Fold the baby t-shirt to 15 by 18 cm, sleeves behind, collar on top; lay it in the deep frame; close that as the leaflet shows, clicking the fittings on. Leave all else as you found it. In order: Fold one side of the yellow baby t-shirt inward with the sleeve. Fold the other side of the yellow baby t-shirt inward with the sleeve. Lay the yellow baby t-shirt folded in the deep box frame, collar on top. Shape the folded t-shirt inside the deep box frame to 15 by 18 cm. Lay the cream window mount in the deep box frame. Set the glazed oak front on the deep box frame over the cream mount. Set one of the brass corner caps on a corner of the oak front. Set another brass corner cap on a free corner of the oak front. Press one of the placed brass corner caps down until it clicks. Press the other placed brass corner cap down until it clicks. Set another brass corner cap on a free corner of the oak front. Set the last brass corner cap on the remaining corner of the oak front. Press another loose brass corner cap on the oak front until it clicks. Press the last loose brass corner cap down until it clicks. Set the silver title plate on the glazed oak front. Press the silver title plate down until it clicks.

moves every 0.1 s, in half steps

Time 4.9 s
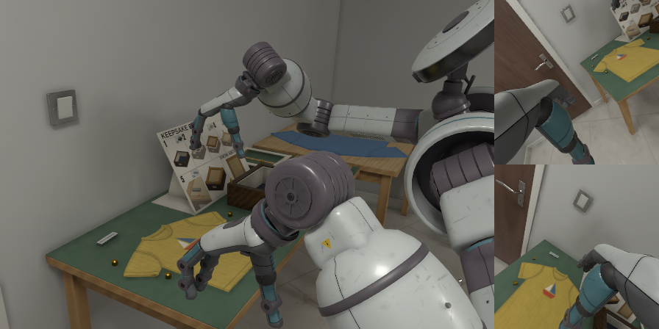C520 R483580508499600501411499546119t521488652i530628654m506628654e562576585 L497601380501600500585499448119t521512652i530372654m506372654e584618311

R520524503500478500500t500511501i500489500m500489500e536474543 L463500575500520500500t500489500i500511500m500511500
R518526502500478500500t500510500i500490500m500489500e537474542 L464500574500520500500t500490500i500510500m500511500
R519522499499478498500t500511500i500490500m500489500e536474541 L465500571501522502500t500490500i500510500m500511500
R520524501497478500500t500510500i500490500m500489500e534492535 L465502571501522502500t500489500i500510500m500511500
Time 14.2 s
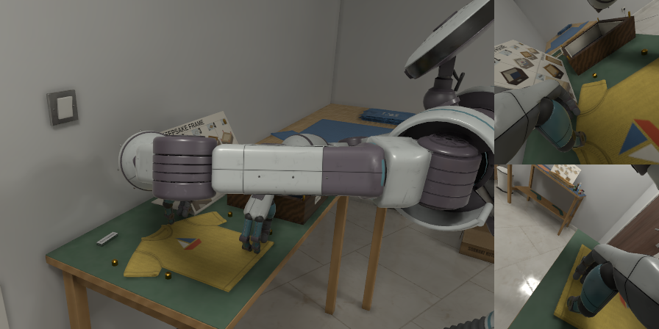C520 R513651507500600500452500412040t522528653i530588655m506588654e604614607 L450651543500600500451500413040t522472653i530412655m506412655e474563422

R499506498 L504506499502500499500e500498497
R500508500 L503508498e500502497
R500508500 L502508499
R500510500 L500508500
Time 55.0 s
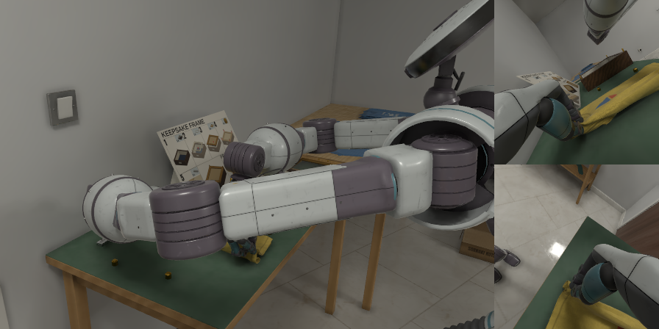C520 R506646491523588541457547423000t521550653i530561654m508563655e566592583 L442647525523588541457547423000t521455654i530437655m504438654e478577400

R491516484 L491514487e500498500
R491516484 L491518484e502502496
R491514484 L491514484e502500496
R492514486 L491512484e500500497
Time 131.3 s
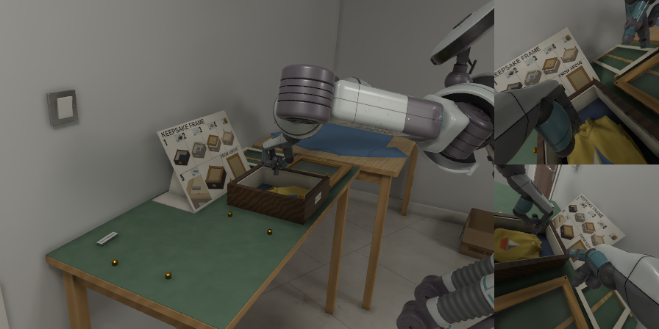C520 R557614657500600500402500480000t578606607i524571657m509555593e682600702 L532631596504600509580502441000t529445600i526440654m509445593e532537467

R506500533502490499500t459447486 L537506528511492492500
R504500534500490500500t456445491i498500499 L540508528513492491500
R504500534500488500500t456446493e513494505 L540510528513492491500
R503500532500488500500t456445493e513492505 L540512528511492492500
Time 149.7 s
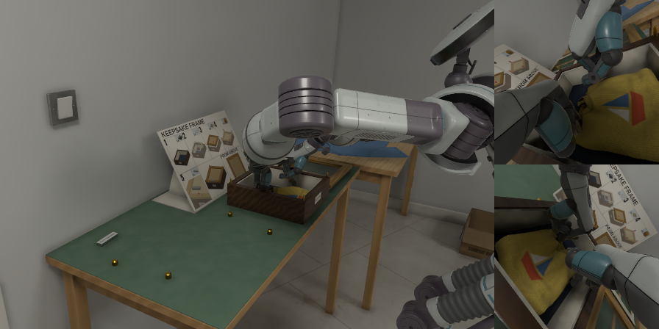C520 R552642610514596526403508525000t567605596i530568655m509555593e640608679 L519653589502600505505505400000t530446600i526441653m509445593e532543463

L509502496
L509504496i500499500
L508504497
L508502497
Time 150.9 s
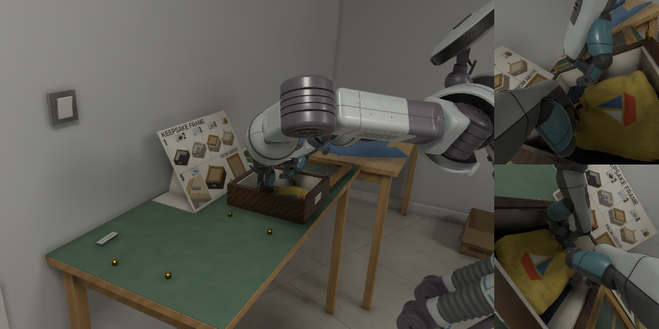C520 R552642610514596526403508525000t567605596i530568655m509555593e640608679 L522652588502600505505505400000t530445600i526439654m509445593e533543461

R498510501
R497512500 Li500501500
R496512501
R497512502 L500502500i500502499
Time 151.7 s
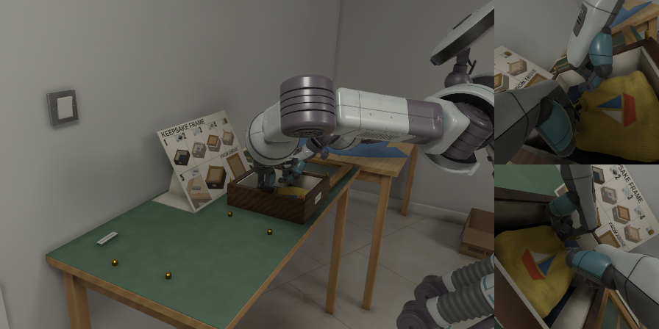C520 R551647610514596526403508525000t567605596i530568655m509555593e641610678 L523653588502600505505505400000t530445600i526442653m509445593e533543461

R500510500
R500512500
R500512500 Li500499500
R500512500 L498504501
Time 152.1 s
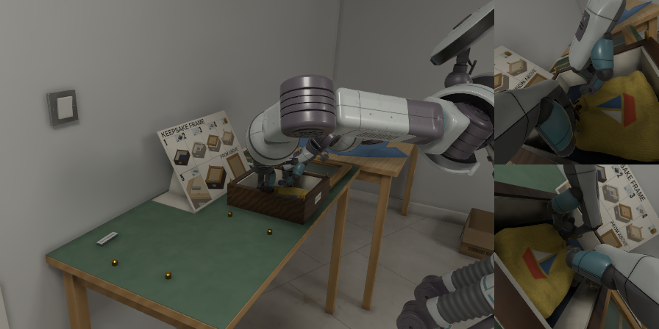C520 R551649610514596526403508525000t567605596i530568655m509555593e641611678 L523653588502600505505505400000t530445600i526442652m509445593e533543461

R500512500 Li500501500
R500512500 L500502500i500502499
R500500500 Li500504499
Li501505498
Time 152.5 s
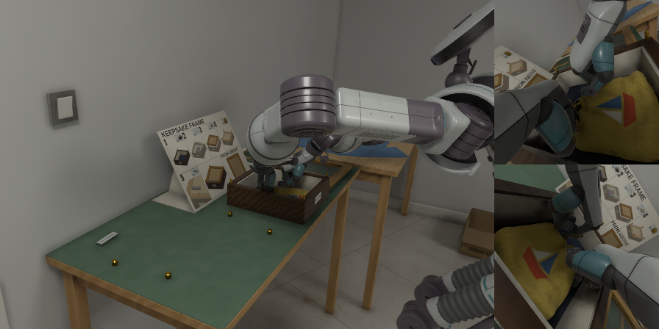C520 R551650610514596526403507525000t567605596i530568654m509555593e642612678 L523653588502600505505505400000t530445600i527444652m509445593e533543462

Li501505498
Li501504498
Li500503499
hold
Li499496502
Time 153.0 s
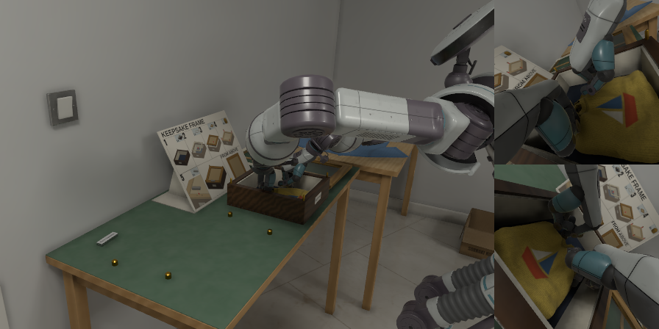C520 R551650610514596526403508525000t567605596i530568654m509555593e642612678 L522653588502600505505505400000t530446600i527448650m509445593e533543462

Li499494503
R499502498 L500502500i499494503
R497502495 Li499495502
R493502493
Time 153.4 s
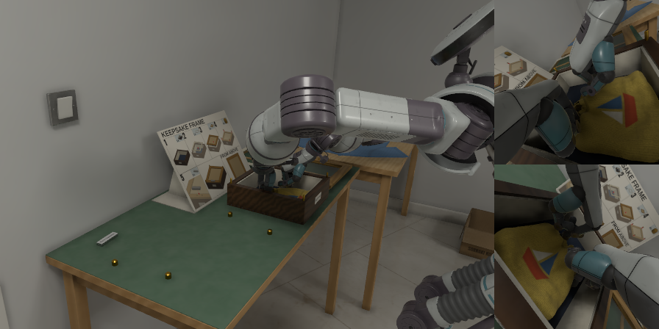C520 R551650609514596526403508525000t567605596i530568654m509555593e641612678 L523653588502600505505505400000t530446600i526442653m509445593e533543462

R493502493 Li499498501
R493502493
R493502493
R493502493
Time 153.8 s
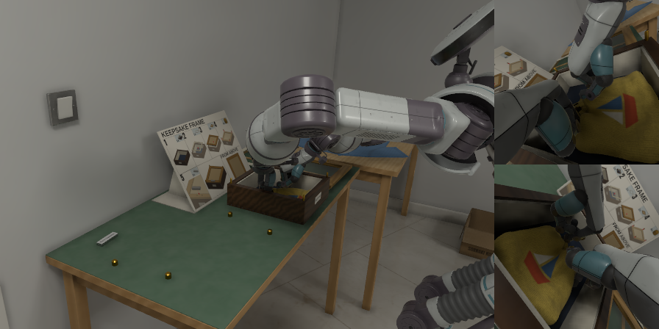C520 R550650608514596526403508525000t567605596i530568654m509555593e640612676 L523653588502600505505505400000t530445600i526441653m509445593e533543462

R493502493 L499504498
R493502493
R495502493
R495502493 Li500498500
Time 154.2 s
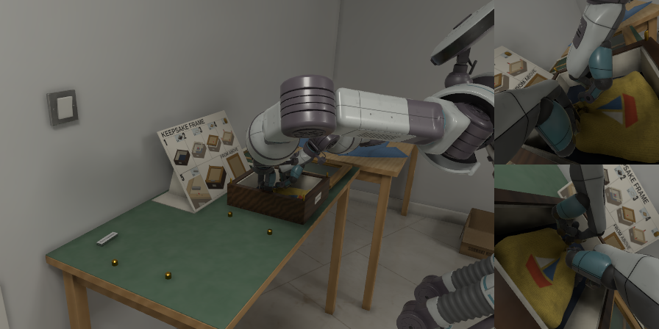C520 R549650606514596526403508525000t567605596i530567654m509555593e638613675 L523653588502600505505505400000t530445600i526441653m509445593e533543461

R494502495
R493502493
R493502493
R494502492 Li499500500
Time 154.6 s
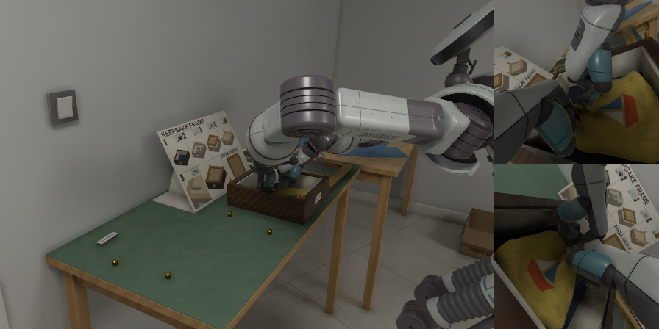C520 R547650605514596526403508525000t567605596i530567654m509555593e637613674 L523653588502600505505505400000t530445600i526440653m509445593e533543461

R493502493 Li500502499
R493502493 Li500504499
R493502493 Li501506498
Li501507498
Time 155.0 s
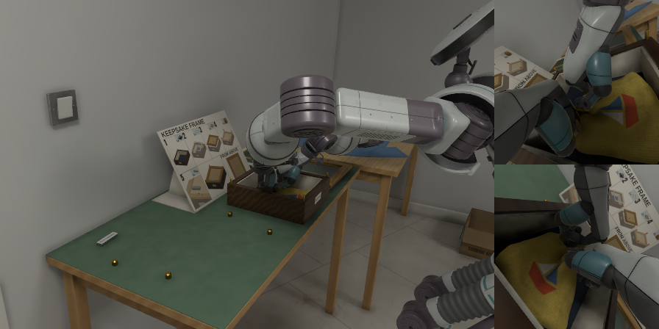C520 R546650604514596526403508525000t567605596i530567654m509555593e635613673 L523653588502600505505505400000t530445600i527444652m509445593e533543461

Li501506497
R500502500 Li501505498
hold
hold
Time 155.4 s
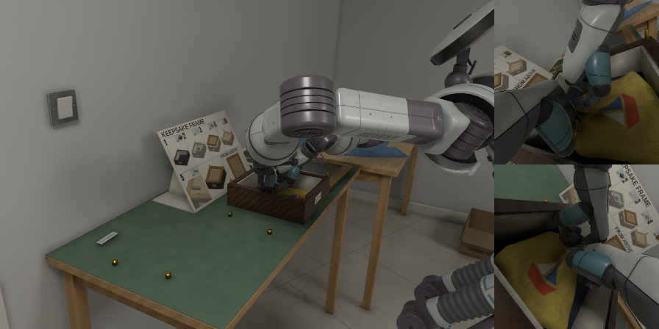C520 R546650604514596526403508525000t567605596i530567654m509555593e635613672 L523653588502600505505505400000t530446600i527449650m509445593e533543462

L498502501i500502499
R500498500 L498498501
R501486502 L500484500
R502472506 L500470500i500501500
R503462508 L500462500i499494503
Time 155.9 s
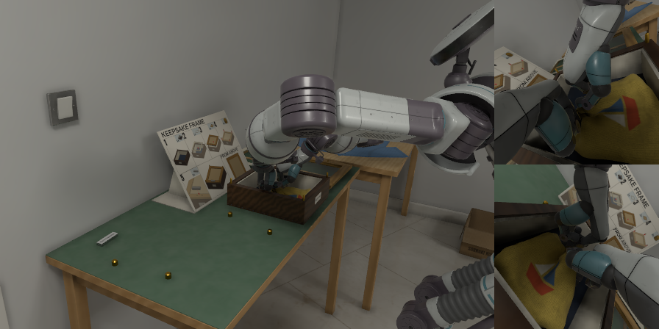C520 R546647604514596526403508525000t567605596i530568655m509555593e635612673 L522650588502600505505505400000t530446600i527449650m509445593e533542460

R505460507 L500462500i499492503
R505462507 L498462501i499494502
R503462508e496476508 L496462501i500499500
R504464509 L494464499
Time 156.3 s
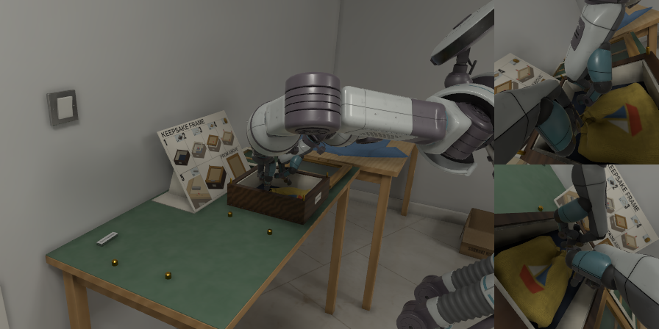C520 R547640605514596526403508524000t567605596i530568655m509555593e635608674 L522642588502600505505505400000t530445600i526441653m509445593e535540458

R504464509 L493464497
R505474507498500501500 L494474499499498498500i500501500
R501486504 Li500501500
hold
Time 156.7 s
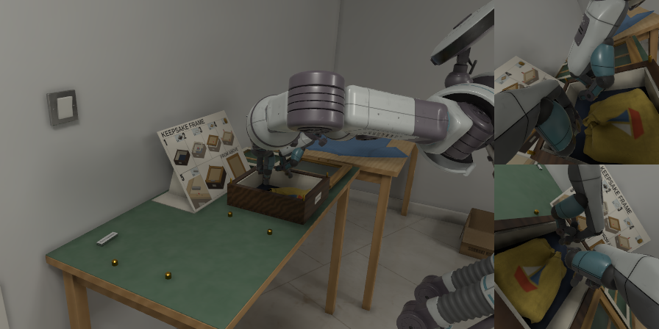C520 R548634607513596525403507524000t567605596i530568655m509555593e635606676 L521637588503600505506504400000t530445600i526442653m509445593e536539456

Li500499501
R497492500498500501500 L498490497500498500500i500499500
R493472497495500503500 L492470489500494500500i500499500
R488458496491500504500 L487452482498492501500
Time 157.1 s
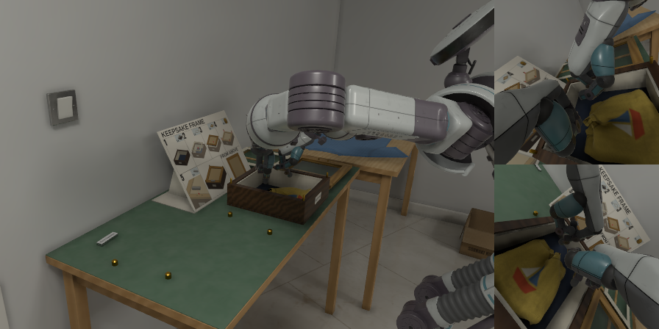C520 R547632607512596524403507524000t567605596i530568655m509555593e635606676 L520635587503600505508504400000t530446600i526441654m509445593e537539455

R485456496489500505500 L487448478498490501500i499499500
R483466497489500505500 L486454476498490501500
R482476498489500505500 L484462474497488500500
R479486498491500504500 L482468471497486500500
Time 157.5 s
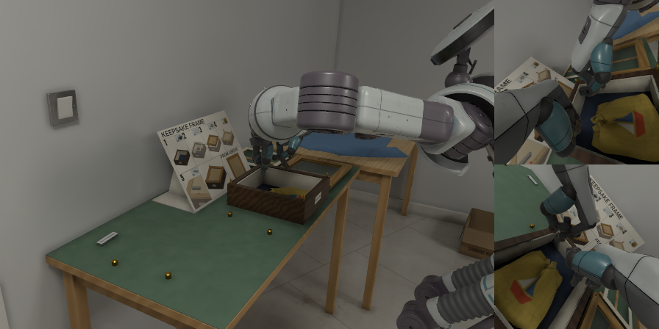C520 R544625606509598516403505524000t567605596i530568655m509555593e634605676 L517625582502600504515503401000t530446600i526441653m509445593e541538448

R479492498492502506500 L483472468497486500500
R479496498492502506500 L483474463498486501500
R478496496492500506500 L484474460498484501500
R476496497493500505500e499500498 L483476458498484501500
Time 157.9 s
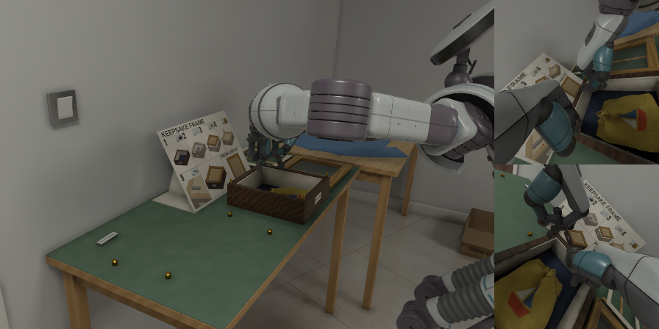C520 R539624605506599510403503524000t567605596i530568655m509555593e634606675 L514620575501600503525502403000t530446600i526441653m509445593e545540440

R476498497493500505500e499500498 L482478454497484500500
R474500498492500506500 L480480451497484500500
R474500498491500504500 L480484448497484500500
R472498498491500504500 L481488445497484502500
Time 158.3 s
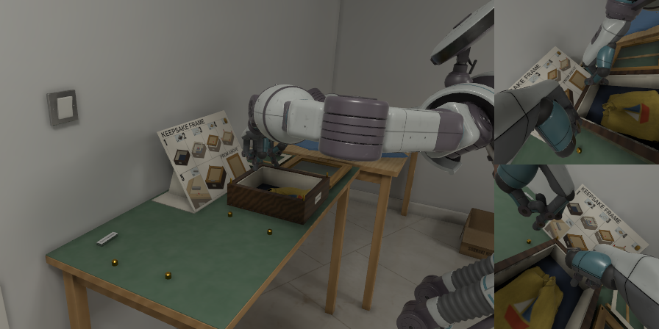C520 R534623604503600505403501524000t567605596i530568655m509555593e634607674 L510616567501600502535501406000t530446600i526441653m509445593e551547431

R472498498492500506500 L480492441497484502500
R476500497493500505500 L484496450497488500500
L490498473
R494500499 L498500494498498501500
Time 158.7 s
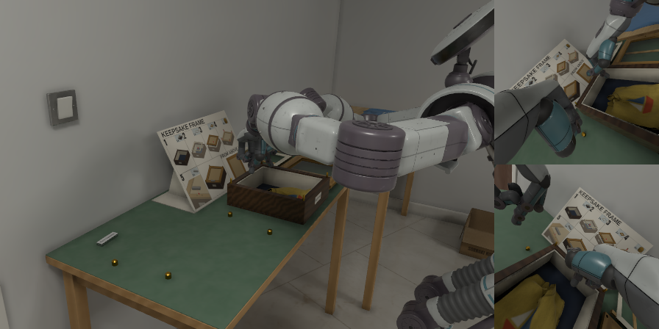C520 R529623603500600500403500524000t567605596i530568655m509555593e633608673 L507614556501600501544500410000t530446600i526441653m509445593e556556424

hold
L501500502
hold
Rt506495507i500508502
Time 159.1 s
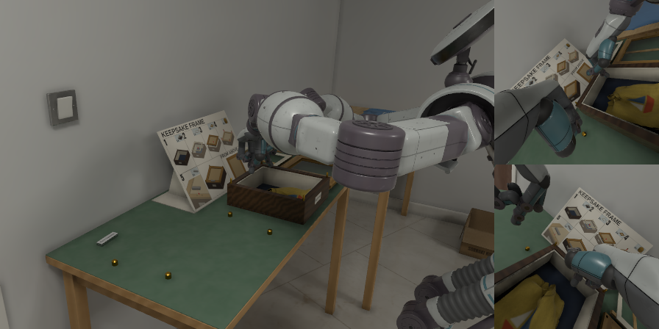C520 R529623604500600500403500524000t567605596i530568655m509555593e633608673 L507614556500600500544500410000t530446600i526441653m509445593e556556424

Rt514470531i498527504
Rt496426555i496547502
R501500502t455395550i494551497
Rt443412528i493536494
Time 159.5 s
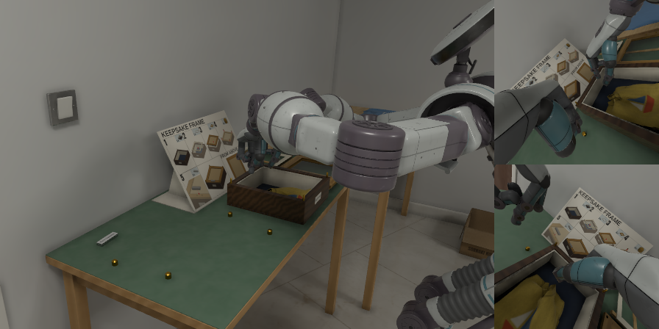C520 R529623604500600500403500524000t578561638i527604659m509555593e633608673 L507614556500600500544500410000t530446600i526441653m509445593e555556424

Rt453446504
Rt482476495
Rt494490497
Rt497501500i500499501
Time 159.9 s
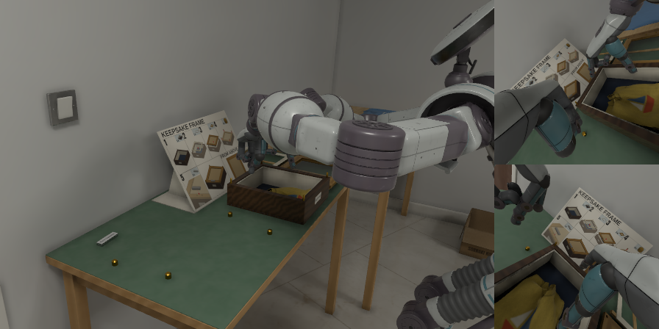C520 R529623604500600500403500524084t524487652i521629653m509555593e633608673 L507614556500600500544500410000t530446600i526441653m509445593e555556424

R496500498500494500500t497507501i500495502
R492500496500486500500t499511501i500492502
R490500497500480500500t500511500i500490501
R490502497498480501500t500511500i500489501
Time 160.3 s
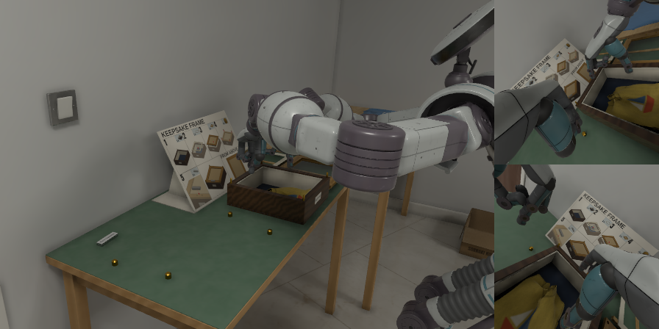C520 R528623603500600500401500516070t522498653i521621655m509555593e633608673 L507614556500600500544500410000t530446600i526441653m509445593e555556424

R490502497498480501500t500511500i500490500
R492502496498480501500t500511500i500490500
R492500496500482500500t500511500i500490500
R492502496500482500500t500511500i500490500e502492506
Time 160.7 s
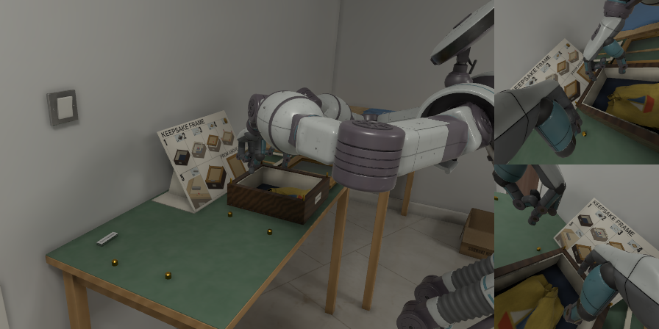C520 R526623602500600500400500504053t522509653i521609655m509555593e634608674 L507614556500600500544500410000t530446600i526441653m509445593e555556424

R492502496500482500500t500510500i500489500
R490502497498480501500t500509500i500489500
R492502496498480501500t500508500i501489500
R492504496498480501500t500509500i501489500
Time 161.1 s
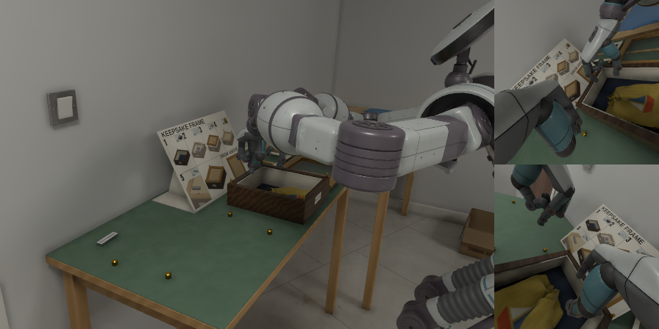C520 R524624601500600500401500488033t522522653i522595655m509555593e634607674 L507614556500600500544500410000t530446600i526441653m509445593e555556424

R492504496500482500500t500508500i501494500
R492504499500482500500t500502500i500495500
R492504496500480500500t500503500
R493506497498480501500t500505499i501491499m500500499
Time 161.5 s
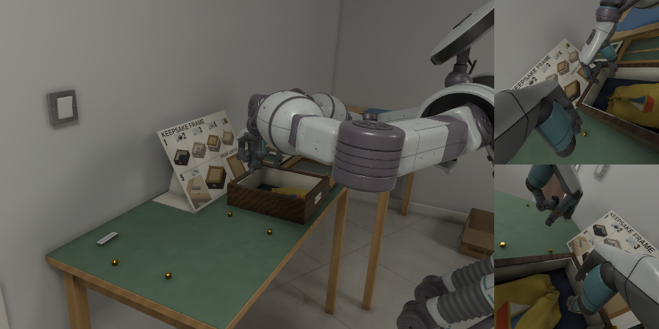C520 R523625601500600500403500475023t522528653i522587655m509555593e634607674 L507614556500600500544500410000t530446600i526441653m509445593e555556424

R492506496498482501500t500501500i500499500m499500500
R493508497500482500500t500501500
R493508497500480500500t500499500m500500501
R493508497500480500500
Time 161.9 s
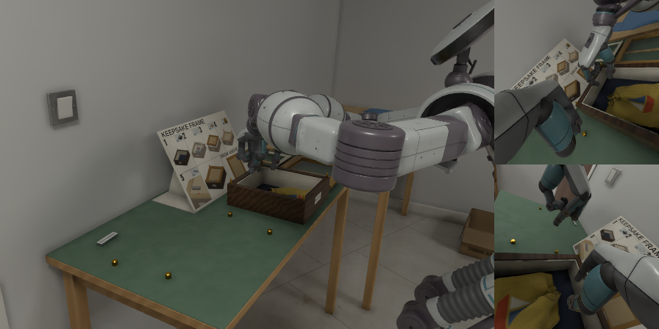C520 R521626600500600500407500462020t522530653i523585655m508555593e633607674 L507614556500600500544500410000t530446600i526441653m509445593e556556424

R493510497500482500500
R492510496500482500500e496496498
R494512495500480500500e496498498
R495510496498482501500e496500498
